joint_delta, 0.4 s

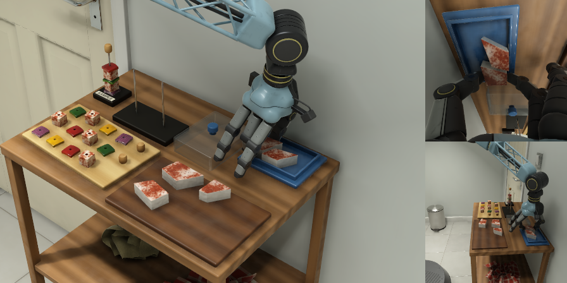R joints -38 102 -63 60 -85 -66 -43, 847 180 47, -2 15 -99, -97 -26 -2, 43, tips 0 -35 176, 30 105 171, 0 31 178, -30 106 170. Torso joints 884. Camera 146 -836 967, 39 70 -60, 87 -49 1

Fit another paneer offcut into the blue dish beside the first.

R499501502502502502498485t500502500i500500500m500497500r500500500
